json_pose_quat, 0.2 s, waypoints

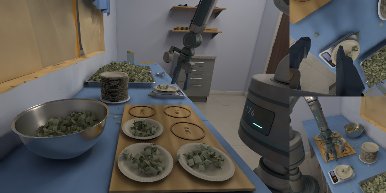R 392 -377 111, 23 -24 -94, 65 -68 34, 72. Base. Camera 617 531 342, -6 -94 -33, -100 5 3
{"arm": {"position": [0.392, -0.377, 0.111], "rotation": [0.158, 0.914, 0.368, 0.063], "gripper": 0.072}, "base": [0.000, 0.000, 0.000]}

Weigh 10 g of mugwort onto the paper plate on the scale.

{"arm": {"position": [0.423, -0.367, 0.115], "rotation": [0.156, 0.904, 0.394, 0.068]}}
